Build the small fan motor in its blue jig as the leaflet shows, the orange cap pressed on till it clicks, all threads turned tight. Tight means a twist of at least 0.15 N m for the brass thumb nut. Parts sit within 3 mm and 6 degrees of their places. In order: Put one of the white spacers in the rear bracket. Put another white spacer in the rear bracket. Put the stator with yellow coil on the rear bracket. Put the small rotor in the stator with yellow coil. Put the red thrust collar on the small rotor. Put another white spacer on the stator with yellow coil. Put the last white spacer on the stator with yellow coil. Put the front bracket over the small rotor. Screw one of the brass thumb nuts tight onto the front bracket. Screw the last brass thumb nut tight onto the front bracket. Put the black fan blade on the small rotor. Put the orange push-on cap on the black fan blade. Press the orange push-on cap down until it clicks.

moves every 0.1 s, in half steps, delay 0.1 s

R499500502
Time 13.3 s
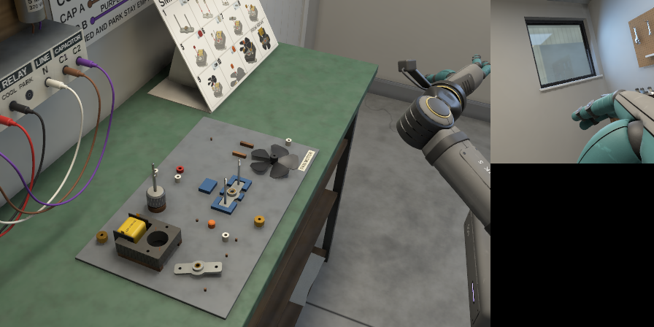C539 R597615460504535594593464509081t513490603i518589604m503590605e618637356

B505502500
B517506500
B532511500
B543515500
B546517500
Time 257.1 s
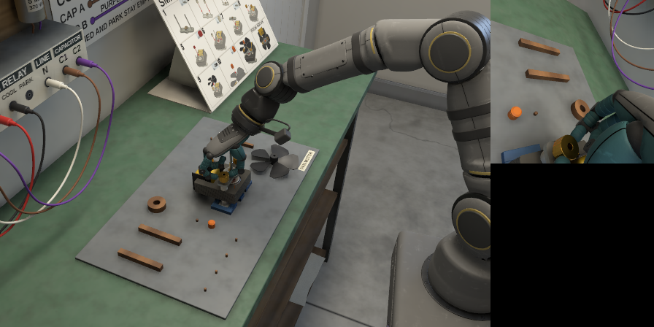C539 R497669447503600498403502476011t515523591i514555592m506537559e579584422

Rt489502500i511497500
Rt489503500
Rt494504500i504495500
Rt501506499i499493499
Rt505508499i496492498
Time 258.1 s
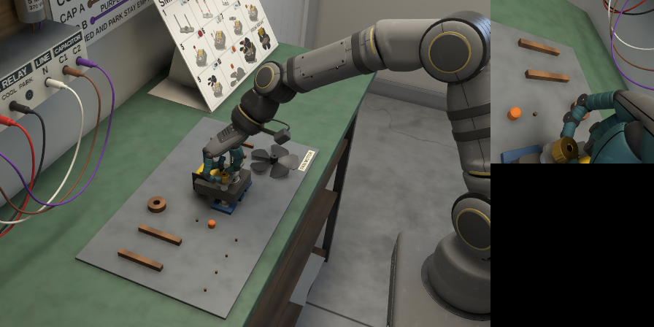C539 R496669446503600498403502476004t506527591i523549592m506537559e579584422

Rt507504498i495496497
Rt508505498i496495497
Ri496495497
Rt506505497
Rt504499500i499500500
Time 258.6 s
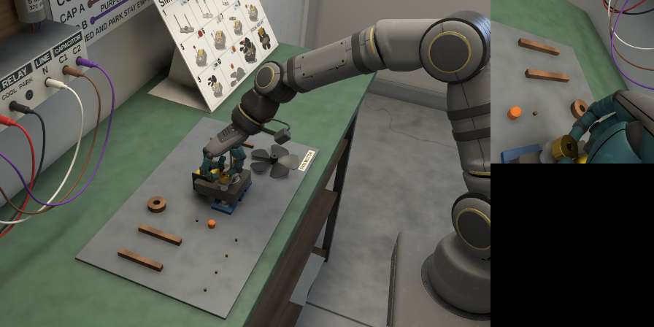C539 R496669447503600498403502476007t513525591i515551592m506537559e579584422

Rt503498499i500503500
Rt502497500i499505500
Rt500498499i501504499
Rt495499500i505502500
Rt490501500i509498500
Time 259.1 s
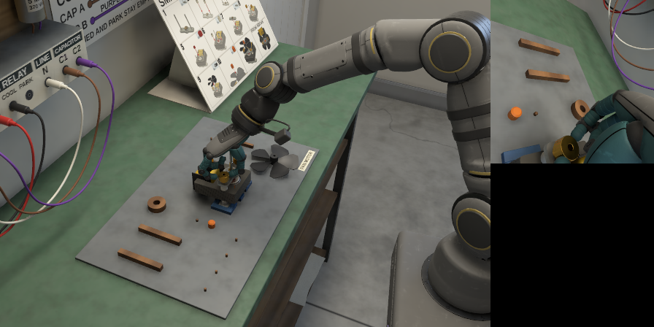C539 R496669446503600498403502476012t516522591i515556592m506537559e579584422

Rt488502500i510496500
Rt492503500i506495500
Rt498505499i501494499
Rt504508499i497492498
Rt505508499i495492498
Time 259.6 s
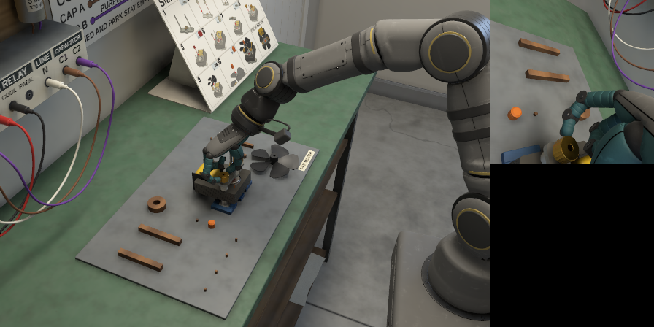C539 R496669446503600498403502476007t504525590i525551592m506537559e579584422

Rt505505499
Rt505504499i496495498
Rt506503498i496495497
Rt507503498i496496497
Rt507504498i495496497
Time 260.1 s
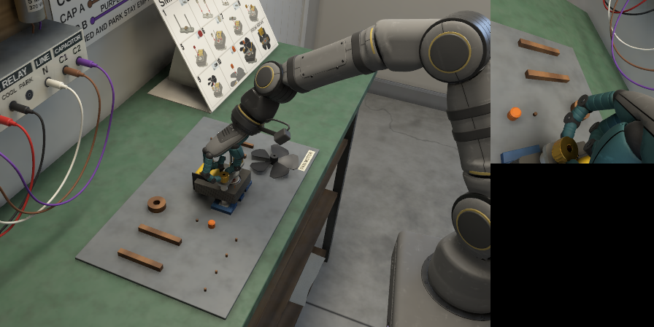C539 R496669446503600498403502476004t506527591i522549592m506537559e579584422

Rt507504498
Rt507505498i496495497
Rt507505497
hold
Rt503499499i499502499
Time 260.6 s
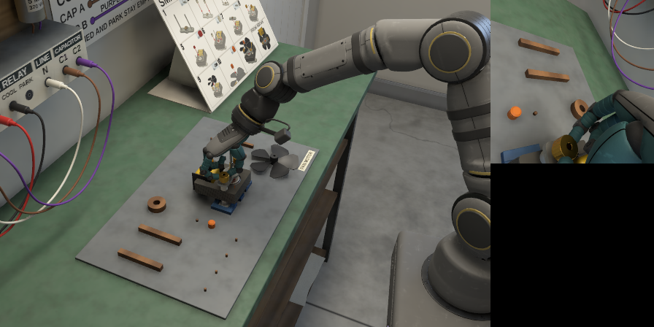C539 R497669447503600498403502476007t514525591i516552592m506537559e579584422

Rt502497500i499504500
R499500498i499505500
Rt497498500i503503500
Rt492500500i508500500
Rt489502500i511497500
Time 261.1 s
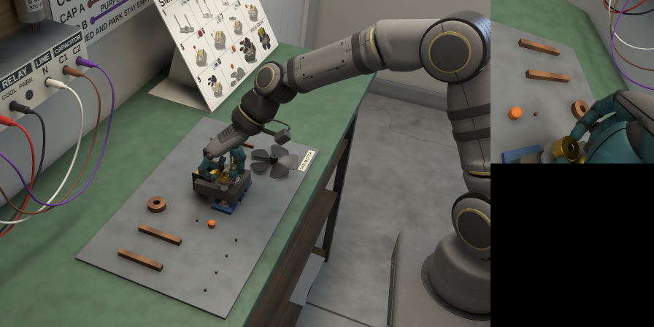C539 R497669446503600498403502476013t514522591i516556592m506537559e579584422

Rt490503500i508495500
Rt496504499i503495499
Rt501507499i498493498
Rt505508499i496492498
Rt506506499i496493498
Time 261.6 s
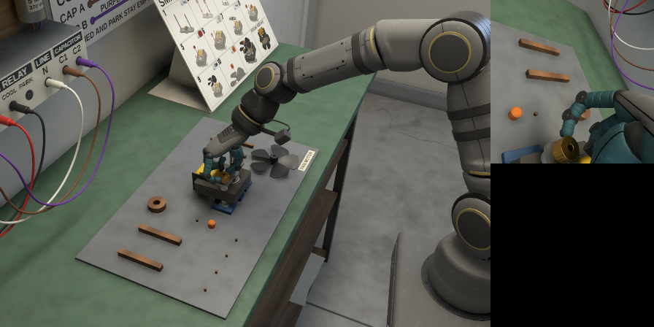C539 R496669446503600498403502476004t505527590i524549591m506537559e579584422

Ri496495498
hold
Rt506503498i495496497
Rt507503498i495496497
Rt508504498i495496497
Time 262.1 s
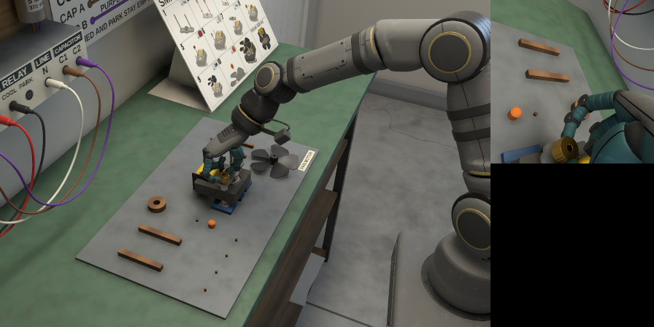C539 R496669446503600498403502476005t507527591i522550592m506537559e579584422

Rt508505497i496495497
Rt507505497i497495497
Rt506505497
Rt503499500i498500500
Rt503498500i499503500
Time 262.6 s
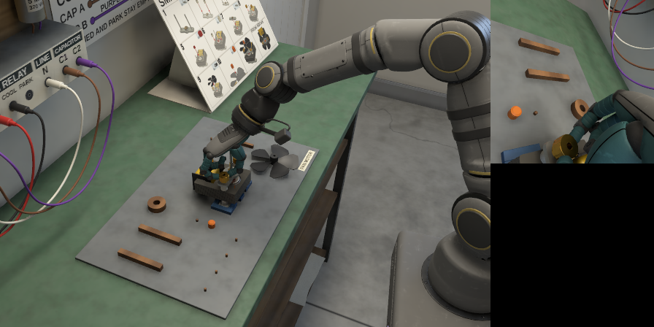C539 R497669447503600498403502476007t514525591i515552592m506537559e579584422

Rt502497500i499505500
Rt499498499i502504499
Rt494499500i506501500
Rt489501500i510498500
Rt488503500i509496500
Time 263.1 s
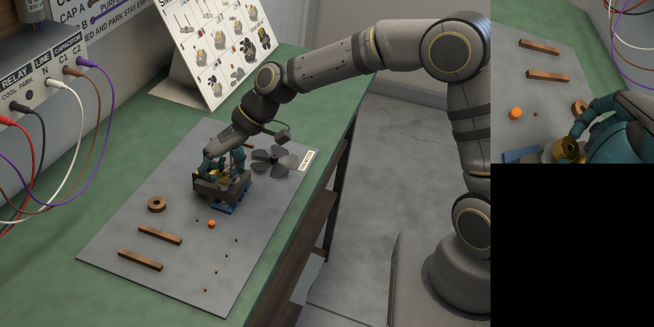C539 R497669446503600498403502476013t512522591i518556591m506537559e579584422

Rt493504500i505495500
Rt500506499i500493499
Rt504508498i496492498
Rt505508498i495492498
Rt505504499i496495498
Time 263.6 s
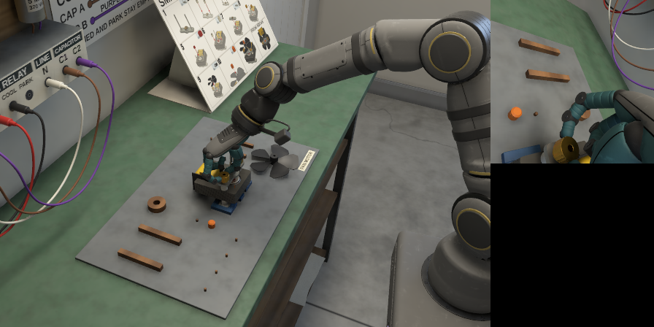C539 R496669446503600498403502476003t505528590i524549591m506537559e579584422

hold
Rt506503498i496495497
Rt507503498i496496497
Rt508504498i495496497
Rt508504498
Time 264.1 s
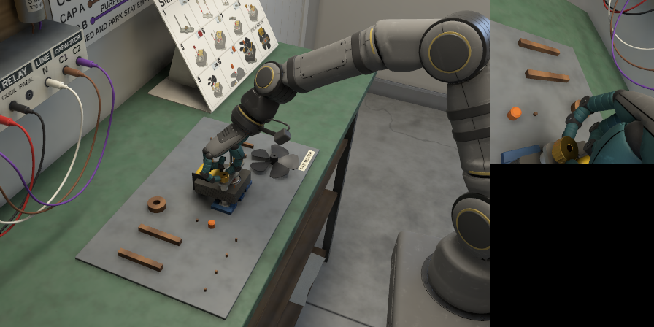C539 R496669446503600498403502476005t508526591i521550592m506537559e579584422

Rt507505498i496495497
Rt507505497
hold
Rt503499500i499502500
Rt502497500i499505500
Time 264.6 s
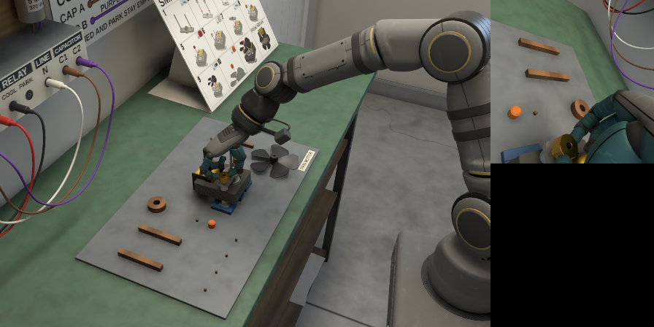C539 R497669447503600498403502476007t515525591i515552592m506537559e579584422

R499500498t500497500i500505500
Rt496498499i504502499
Rt491500500i509499500
Rt488502500i510496500
Rt491503500i507496500
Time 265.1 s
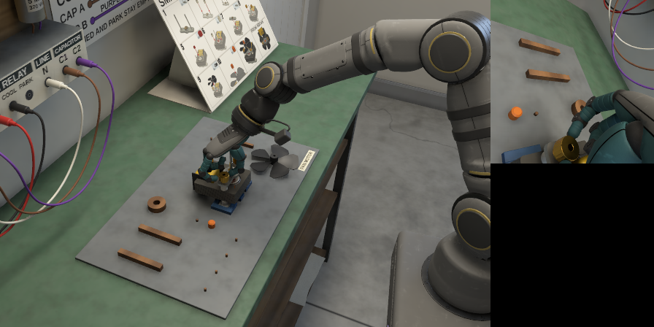C539 R497669446503600498403502476012t510522591i521555592m506537559e579584422

Rt497505499i502495499
Rt503507499i498493499
Rt505508499i495492498
Rt505505499
Rt505504499
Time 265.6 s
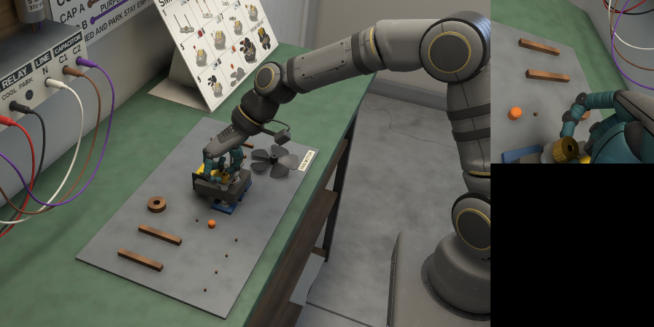C539 R496669446503600498403502476003t506528591i523549592m506537559e579584422

Rt506504498i497495497
Rt506503498i496495497
Rt507504498i495496497
Rt508504498
Rt508505498i496495497
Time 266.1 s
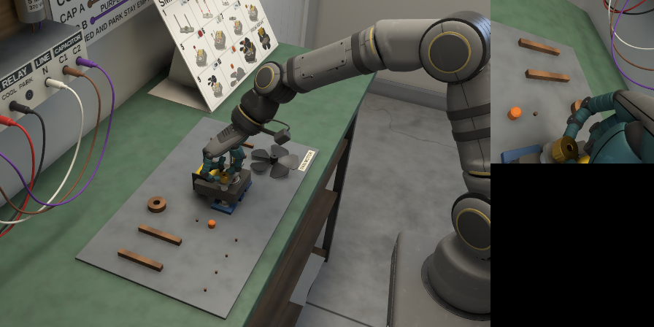C539 R496669447503600498403502476006t509526591i519551592m506537559e579584422

Rt507505497
hold
Rt503499499i499501499
Rt503498500i499504500
Rt502497500i499505500
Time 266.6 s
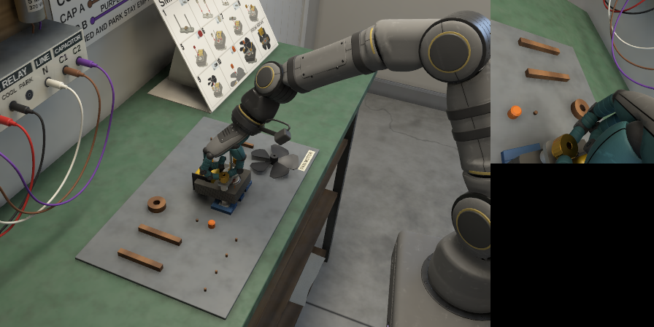C539 R497669447503600498403502476008t514525591i515552592m506537559e579585422

Rt498498500i502503500
Rt493499500i507500500
Rt488501500i510497500
Rt489503500i509496500
Rt495504499i504495499
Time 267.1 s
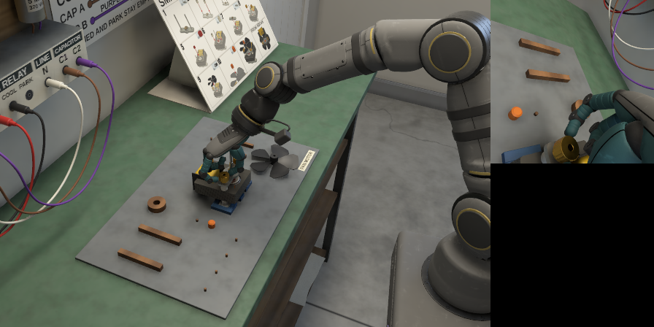C539 R497669446503600498403502476011t507522591i523554592m506537559e579584422

Rt501507499i499493499
Rt505508499i496492498
Rt506506499i496493498
Ri496495498
Rt505504498
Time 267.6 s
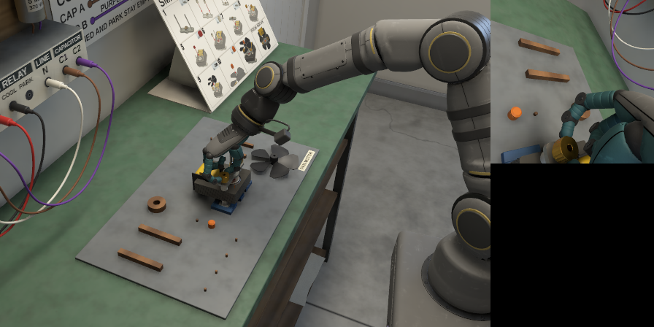C539 R496669446503600498403502476003t506528591i524549592m506537559e579584422

Rt506503498i495496497
Rt507503498i495496497
Rt508504498i495496497
Rt508505498i496495497
Ri497494497
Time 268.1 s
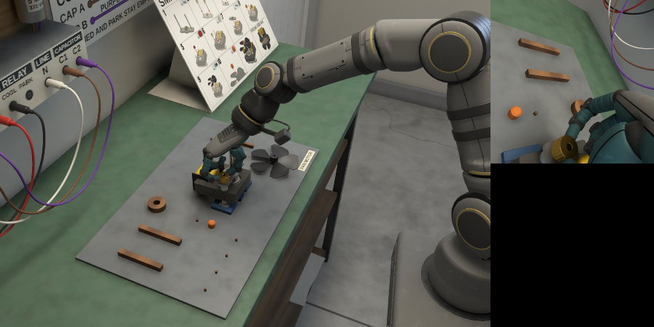C539 R497669447503600498403502476006t510526591i519552592m506537559e579584422

Rt506505497i498494497
Rt503499499i498500499
Rt503498500i499503500
Rt502497500i499505500
Rt500498500i501504500
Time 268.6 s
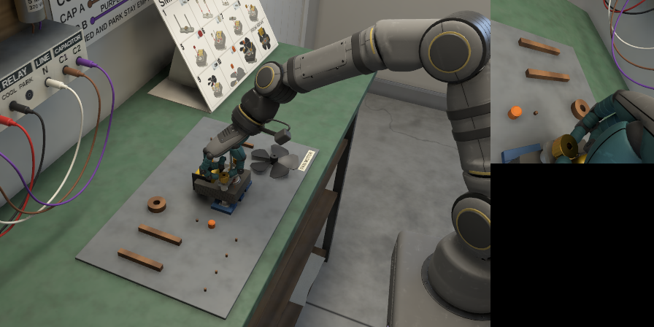C539 R497669447503600498403502476010t515523591i515553592m506537559e579585422

Rt495499500i505502500
Rt490501500i509498500
Rt488502500i510496500
Rt492503499i506495499
Rt498505499i501494499
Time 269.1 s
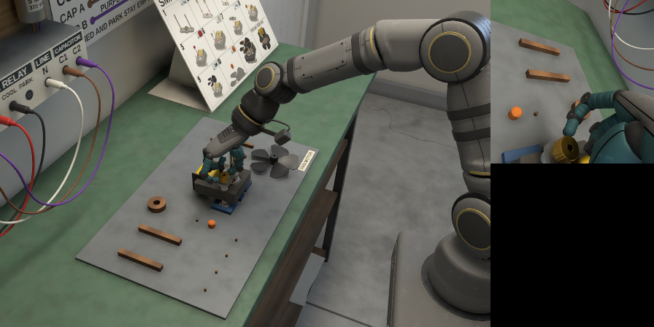C539 R497669446503600498403502476010t505523591i524554592m506537559e579584422

Rt504508499i497492498
Rt506509499i496492498
Rt505505499i496494498
Rt505504499i496495498
Rt506503498
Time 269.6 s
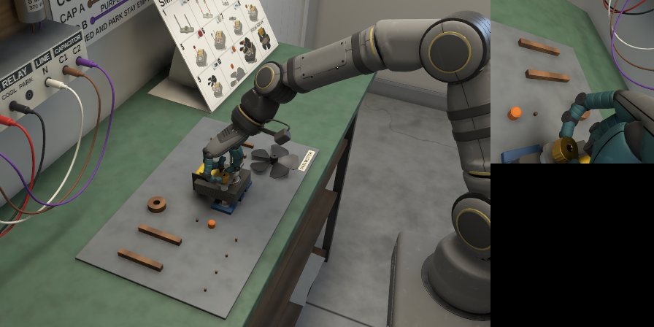C539 R496669446503600498403502476003t506528591i524549592m506537559e579584422

Ri495496497
Rt508503498i495496497
Rt508504498i495496497
Rt508505497i496495497
hold
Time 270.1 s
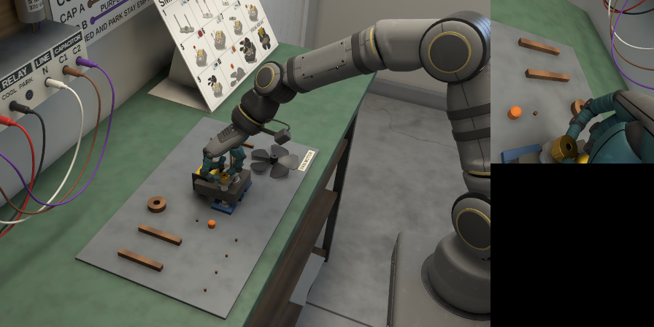C539 R497669447503600498403502476007t511525591i518551592m506537559e579584422

Rt505506497
Rt503499500i499502500
Rt502497500i499505500
hold
Rt497498499i503503499
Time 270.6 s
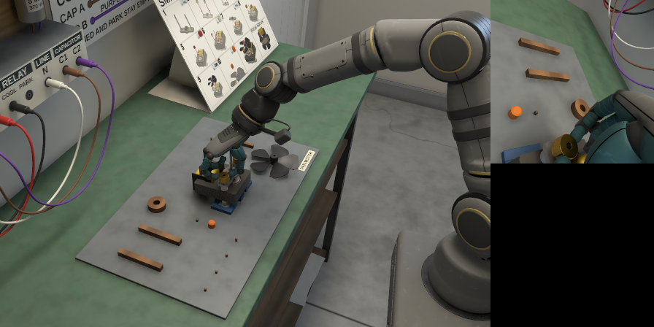C539 R497669447503600498403502476011t515523591i515554592m506537559e579585422

Rt492500500i508500500
Rt489502500i511497500
Rt491503500i508496500
Rt496504499i503494499
Rt501507499i498493499
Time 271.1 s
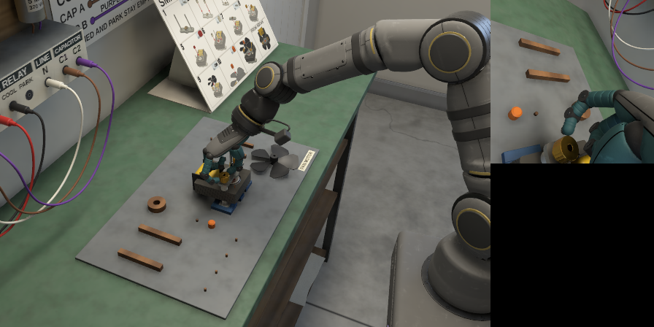C539 R497669446503600498403502476009t505524591i525553591m506537559e579584422

Rt504508498i495492498
Rt506506499
hold
hold
Rt506503498i496495497
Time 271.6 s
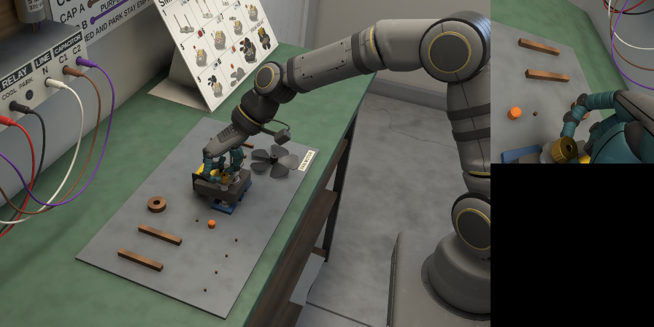C539 R496669447503600498403502476003t506528591i523550592m506537559e579584422

Rt507503498i495495497
Rt508503498i495496497
Rt508504498i495495497
Rt507505497
Rt506505497
